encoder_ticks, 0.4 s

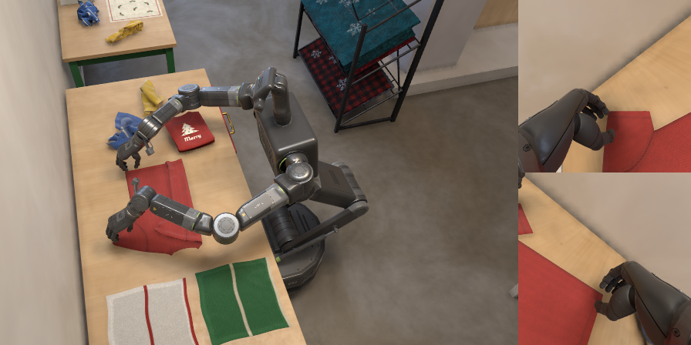R joints 82 32 -64 88 46 -81 48, 648 -154 846, 0 0 -100, 100 0 0, 24, tips 15 27 125, 21 66 125, 4 67 125, -12 67 122, -27 69 109. L joints 90 22 -72 63 52 -70 41, 721 143 840, 0 0 -100, -100 0 0, 30, tips 16 -25 124, 21 -70 125, 4 -70 125, -13 -71 121, -28 -73 109. Torso joints 175. Base. Camera 594 1142 2383, -23 -58 -78, -95 30 6
2986,2411,1324,3046,2570,1128,2598,24,15,27,125,21,66,125,4,67,125,-12,67,122,-27,69,109,3075,2300,1228,2768,2636,1255,2516,30,16,-25,124,21,-70,125,4,-70,125,-13,-71,121,-28,-73,109,175,0,0,2048

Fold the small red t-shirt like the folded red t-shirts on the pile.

2959,2414,1295,3031,2547,1181,2612,24,15,27,125,21,67,125,4,67,125,-12,67,122,-27,69,109,3048,2284,1219,2732,2618,1298,2514,30,15,-24,124,21,-69,125,4,-70,125,-13,-70,121,-28,-72,109,174,0,0,2048
